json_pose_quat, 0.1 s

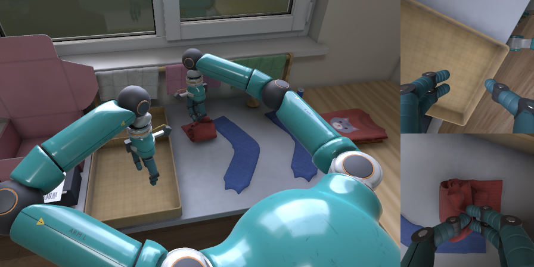R 651 -129 73, -12 -1 -99, 99 -1 -11, 0, tips 0 -4 141, 12 6 143, -12 7 144. L 446 160 138, -1 0 -100, -100 0 1, 52, tips 0 35 145, 12 -34 146, -12 -34 147. Base. Camera -66 301 721, 64 -39 -65, -52 -85 0
{"right": {"position": [0.651, -0.129, 0.073], "rotation": [0.037, -0.711, -0.701, 0.045], "gripper": 0.000, "thumb": [0.000, -0.004, 0.141], "index": [0.012, 0.006, 0.143], "middle": [-0.012, 0.007, 0.144]}, "left": {"position": [0.446, 0.160, 0.138], "rotation": [0.002, 0.708, -0.706, -0.004], "gripper": 0.052, "thumb": [0.000, 0.035, 0.145], "index": [0.012, -0.034, 0.146], "middle": [-0.012, -0.034, 0.147]}, "base": [0.000, 0.000, 0.000]}

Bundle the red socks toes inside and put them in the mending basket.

{"right": {"position": [0.666, -0.130, 0.058], "rotation": [0.038, -0.701, -0.710, 0.051], "thumb": [0.000, 0.017, 0.128], "index": [0.012, -0.011, 0.134], "middle": [-0.012, -0.012, 0.134]}}
